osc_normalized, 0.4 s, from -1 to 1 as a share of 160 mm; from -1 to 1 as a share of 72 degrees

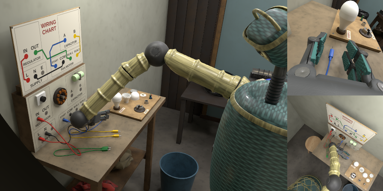R 859 -121 55, 13 -92 -37, -99 -15 1, 50. Camera 15 937 907, 43 -77 -48, -86 -51 5

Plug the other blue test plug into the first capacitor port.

[0.012, -0.038, -0.106, 0.000, 0.000, -0.010, 0.54]
